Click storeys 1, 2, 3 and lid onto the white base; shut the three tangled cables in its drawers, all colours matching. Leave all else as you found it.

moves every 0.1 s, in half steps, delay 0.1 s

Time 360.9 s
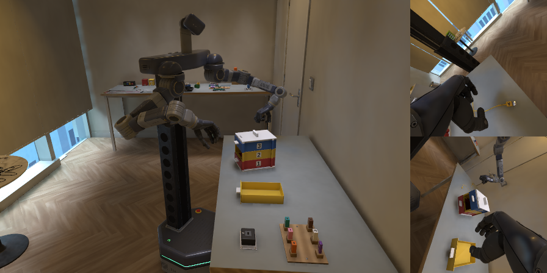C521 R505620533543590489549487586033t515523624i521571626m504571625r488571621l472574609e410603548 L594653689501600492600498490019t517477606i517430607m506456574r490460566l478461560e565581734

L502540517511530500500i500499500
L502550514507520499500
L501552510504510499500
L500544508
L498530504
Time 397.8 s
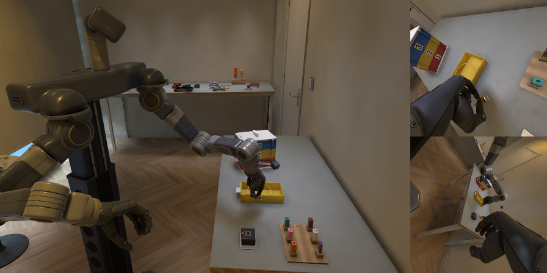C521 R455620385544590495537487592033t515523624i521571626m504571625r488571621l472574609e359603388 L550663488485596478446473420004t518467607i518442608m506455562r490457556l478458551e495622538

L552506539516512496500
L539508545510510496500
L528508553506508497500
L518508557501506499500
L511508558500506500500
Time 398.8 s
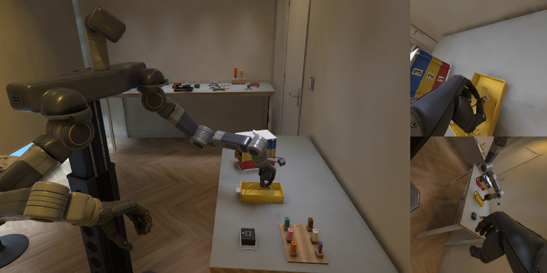C521 R455620385544590495537487592033t515523624i521571626m504571625r488571621l472574609e359603388 L565668516485598490435483426004t518467607i518441608m506455562r490457556l478458551e495620551

L496526507488478492500
L492528497486474491500
L492528494488474490500
L494522497489480491500
L496514498493488496500
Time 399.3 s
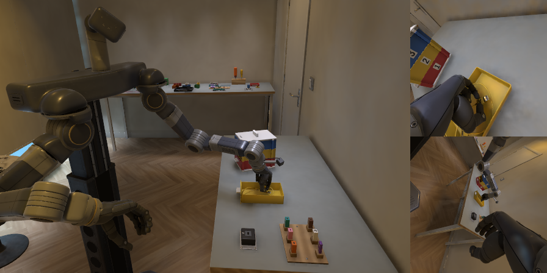C521 R455620385544590495537487592033t515523624i521571626m504571625r488571621l472574609e360602388 L564675516496597477449479417004t518467607i518441608m506455562r490457556l478458551e489625551

L497506500497494497500
hold
hold
hold
Lt500496498i501504498
Lt501500500i500501500
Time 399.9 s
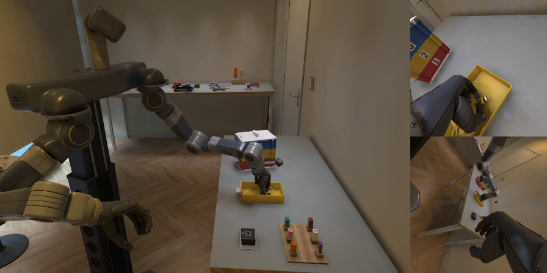C521 R455620385544590495537487592033t515523624i521571626m504571625r488571621l472574609e360602388 L564677516499597475452478415004t518467607i518441608m506455562r490457556l478458551e487626551

Lt500502500i500498500
Lt500503501i500497500
Lt499505500i499494500m500500501
Li499494500m500501505r500500503l500501501
Li499495499m500501506r500500504l501502505
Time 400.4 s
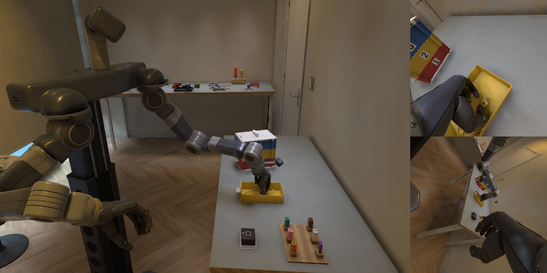C521 R455620385544590495537487592033t515523624i521571626m504571625r488571621l472574609e359602388 L564677516499597475452478415009t518470607i518438609m506455563r490457556l478458551e487626551

Lt500500499i500498499m500500506r500501504l501501504
Lm500500506r501504505l501502504
Lm500501505r500503504l501502503
L499488501m500501504r500501504
L499468501r500500502l500500502
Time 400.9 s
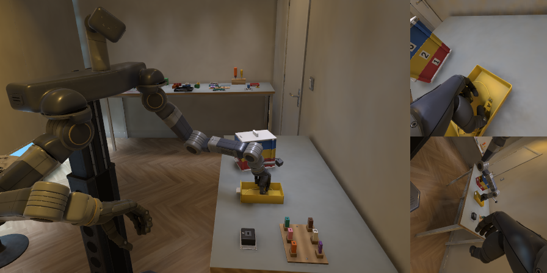C521 R455620385544590495537487592033t515523624i521571626m504571625r488571621l472574609e359602388 L564676516499597475452478415012t517472606i517434608m506456572r490460563l479462557e487626551

L497456503500502500500r500500502
L493456504500504500500e508490512
L493464504501512499500l500499501
L494476503503524497500
L494486503502532496500
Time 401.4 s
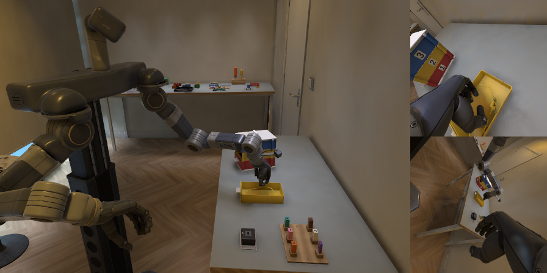C521 R455620385544590495537487592033t515523624i521571626m504571625r488571621l472574609e359602388 L563666516498597476446479419012t517472606i518434608m506457574r490460566l478461559e488624553

L493488504502534496500
L491488503502536496500
L491488503503536494500
L491488503503536494500e481500523
L490488504503536494500e482500525
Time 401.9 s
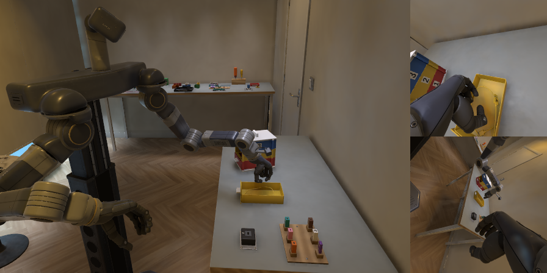C521 R455620385544590495537487592033t515523624i521571626m504571625r488571621l472574609e360602388 L562663517495598480423483438012t517472606i518434608m506457574r490460566l478461559e483626558

L491486505502536496500
L490488504502536496500
L490488504503534494500
L490488504503534494500
L490488504502536496500
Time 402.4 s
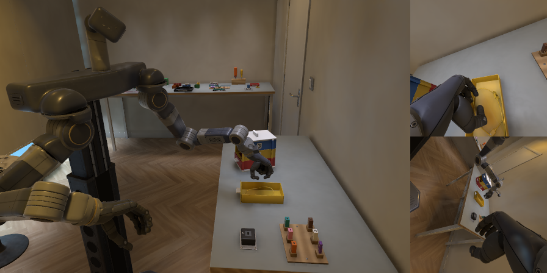C521 R455620385544590495537487592033t515523624i521571626m504571625r488571621l472574609e360602388 L559660518493599485405489471012t517472606i518434608m506457574r490460566l478461559e477626564

L490488504502536496500e488492525
L491486505503536494500
L491488505503536494500
L490488504502536496500
L490488504502536496500
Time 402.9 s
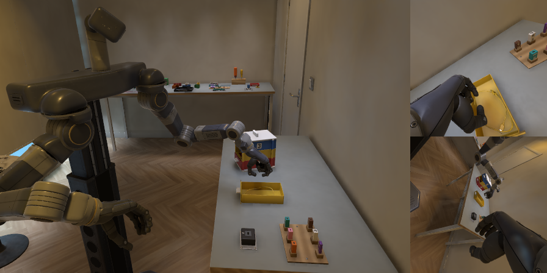C521 R455620385544590495537487592033t515523624i521571626m504571625r488571621l472574609e360602388 L557657519493599490400493502012t517472606i518434608m506457574r490460566l478461559e473625570

L490488504503536494500
L490488504504536496500
L490488504503536497500e501480524
L490488504502534496500e499480525
L488488505503534494500
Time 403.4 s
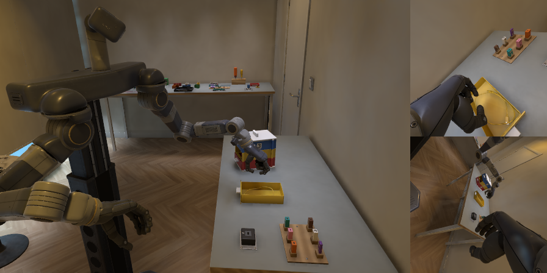C521 R455620385544590495537487592033t515523624i521571626m504571625r488571621l472574609e360602388 L555653520495600495408497539012t517472606i518434608m506457574r490460566l478461559e472621576

L487488504503536494500
L489488502502536496500
L490490504502536496500
L488488505503536494500
L486486505503536494500
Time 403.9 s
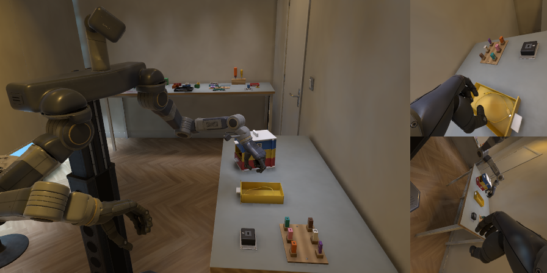C521 R455620385544590495537487592033t515523624i521571626m504571625r488571621l472574609e360602388 L552651521499600499427500568012t517472606i518434608m506457574r490460566l478461559e472617581

L480480505500534492500
L471472507498534489500
L466468510498534486500
L464468509498534486500e478492518
L464468509499532487500
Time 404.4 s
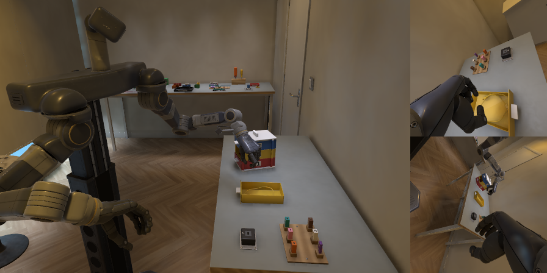C521 R455620385544590495537487592033t515523624i521571626m504571625r488571621l472574609e360602388 L546645522508600498451506587012t517472606i518434608m506457574r490460566l478461559e468615585

L464470509499532487500
L464470509496534487500
L464470509496534487500
L464470509498534486500
L464470509498534486500
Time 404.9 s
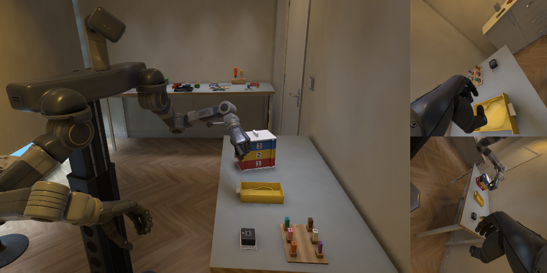C521 R455620385544590495537487592033t515523624i521571626m504571625r488571621l472574609e360602388 L536635524521597490486513598012t517472606i518434608m506457574r490460566l478461559e462614588

L466468510498532486500
L466470510498532486500e491486511
L464470509499534487500
L466470510499534487500
L467470509496532487500
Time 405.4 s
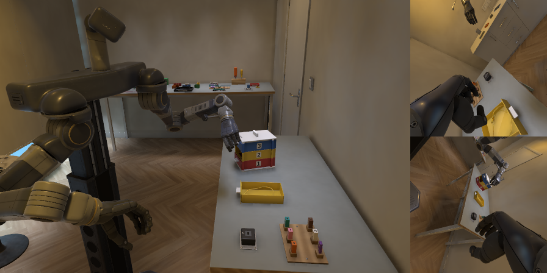C521 R455620385544590494537487592033t515523624i521571626m504571625r488571621l472574609e360602388 L527626526530594480520514597012t517472606i518434608m506457574r490460566l478461559e458612591

L467472509496530487500
L471478507499526490500
L480484505499518493500
L489490502499510496500
L494496503
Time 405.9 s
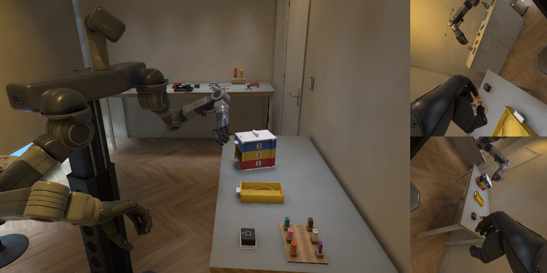C521 R455620385544590495537487592033t515523624i521571626m504571625r488571621l472574609e360602388 L521620527533590471543513589012t517472606i518434608m506457574r490460566l478461559e457611592

hold
hold
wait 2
B500501503
B500507512
B500515526
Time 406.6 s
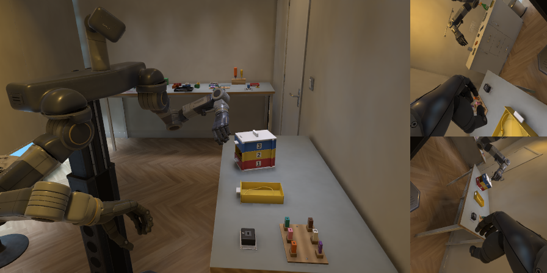C521 R456620386544590495537487592033t515523624i521571626m504571625r488571621l472574609e360602388 L520620529533590471543513589012t517472606i518434608m506457574r490460566l478461559e457611592

B500523539
B499529549
B499535558
B499539566
B498541571
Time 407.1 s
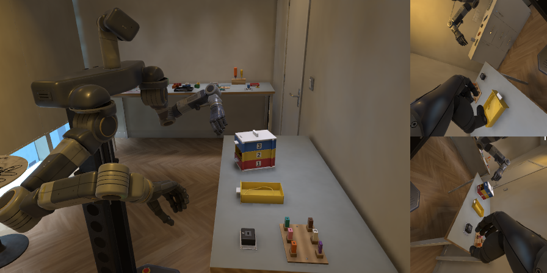C521 R480620411544590503519487597033t515523624i521571626m504571625r488571621l472574609e382602394 L518620563538590478526513596012t517472606i518434608m506457574r490460566l478461559e445611612

B497543573
B498543572
B498541570
B498537565
B499533557
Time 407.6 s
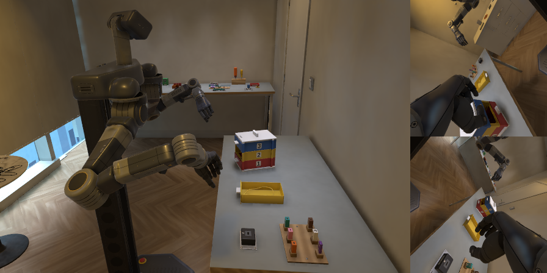C521 R505620453542590514495487599033t515523624i521571626m504571625r488571621l472574609e417602414 L503620610542590488501513599012t517472606i518434608m506457574r490460566l478461559e418611640

B499528547
B499521536
B500514524
B500506511
hold
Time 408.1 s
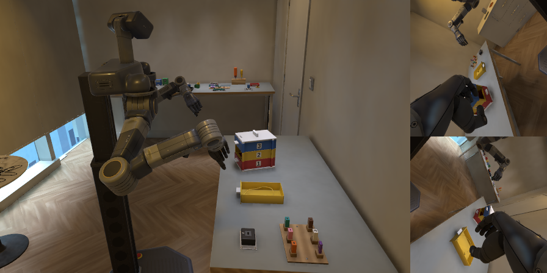C521 R515620484539590520478488597033t515523624i521571626m504571625r488571621l472574609e435602430 L486620638544590495484513598012t517472606i518434608m506457574r490460566l478461559e398611653

hold
hold
hold
hold
hold
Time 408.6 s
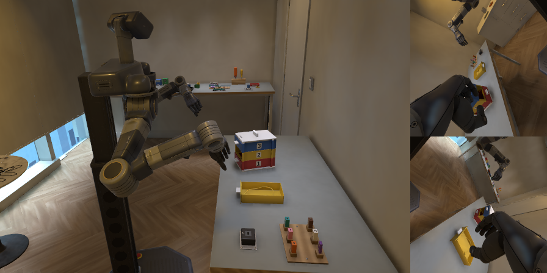C521 R515620483539590521478487597033t515523624i521571626m504571625r488571621l472574609e436602430 L487620637544590495485513598012t517472606i518434608m506457574r490460566l478461559e398611653

hold
hold
R510512507
R523524519
R539538530
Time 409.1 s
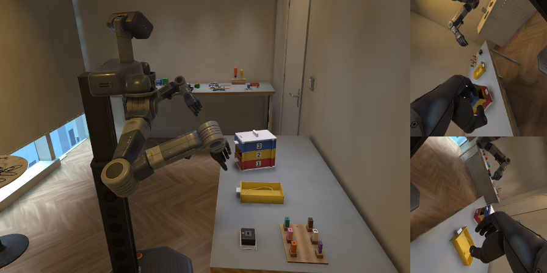C521 R517622485539590521478487597033t515523624i521571626m504571625r488571621l472574609e437603430 L486620637544590495484513598012t517472606i518434608m506457574r490460566l478461559e398611653

R550550536
R555556542e553514510
R558558542
R558558542
R556558543
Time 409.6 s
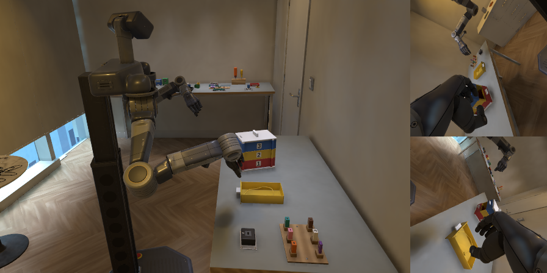C521 R530635494539590521478487597033t515523624i521571626m504571625r488571621l472574609e450607433 L487620637544590495484513598012t517472606i518434608m506457574r490460566l478461559e398611653

R556560543499498499500
R554562540e557512526
R541562533e540512526
R525560521e523516525
R511548509e509516519
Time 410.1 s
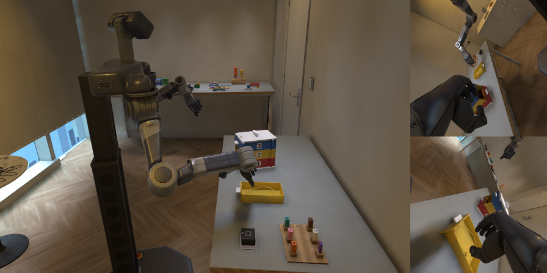C521 R546654506538590521477488596033t515523624i521571626m504571625r488571621l472574609e465612441 L487620637544590495484513598012t517472606i518434608m506457574r490460566l478461559e397611653

R503532503e502512511
R500516500
hold
hold
R499498499
hold
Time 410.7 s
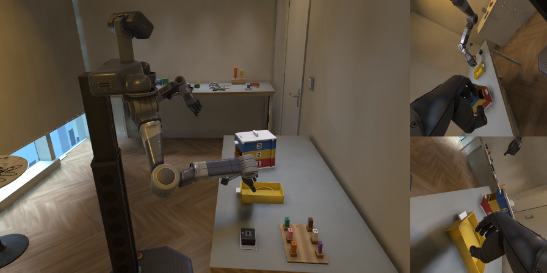C521 R547661507539590521477488597033t515523624i521571626m504571625r488571621l472574609e466615444 L487620637544590495484513598012t517472606i518434608m506457574r490460566l478461559e397611653

hold
R497518497t500506500i500494500m500496500r500495500l500495500
R497538497
R497550500501500501500i500494500m500496501r500495500l500495500
R497552500t500505500i500493500m500496501r500495500l500495500
R499546499i500494500m500495500r500495500l500495500
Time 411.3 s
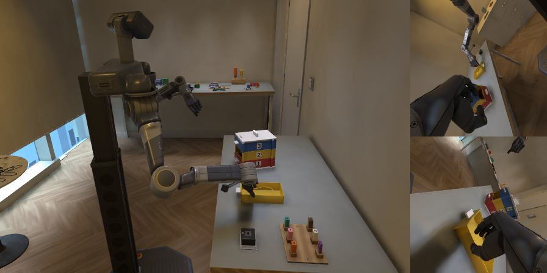C521 R547668507539590521477487596023t515528624i521566626m504567625r488567622l472569609e466617446 L486620637544590495484513598012t517472606i518434608m506457574r490460566l478461559e397611653

R499534499t500504500i500493500m500494500r500495500l500495500e501506507
R497518500t499505500i500493500m500494500r500495500l500494500
Ri500493500m500494500r500495500l500494500
Rt500505500i500493499m500494499r500495500l501494500
Rt500505500i500492499m500494500r500495500l501494500
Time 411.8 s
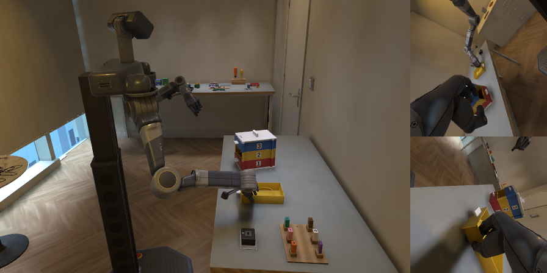C521 R547676507538590521477487596008t515534625i521556626m504559626r488559622l472560609e466619448 L487620637544590495484513598012t517472606i518434608m506457574r490460566l478461559e397611653

Rt500500499i500492499m500495500r500495500l500494500
Rt500500499i500494498m500495500r500495500l500494500
Ri500497499m500494500r500495500l500494500
Rm500494499r500495500
Rt503525492i499488495m500496497r500496500
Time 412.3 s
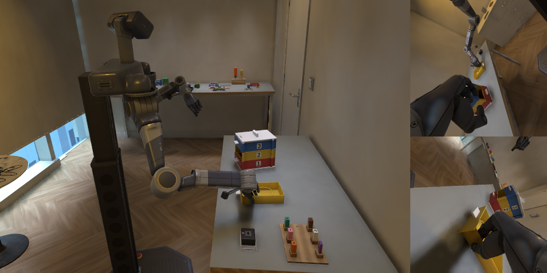C521 R547676507538590521477487596004t514531625i521550625m504549626r488551622l472550610e466619448 L487620637544590495484513598012t517472606i518434608m506457574r490460566l478461559e397611653

Rt506544478i497477488m501492493
Rt509555464i496469482m501487491
Rr502492496
Rt509550468i496474484m500485492r502492496
Rt508545475i497477487m500487493r501493496
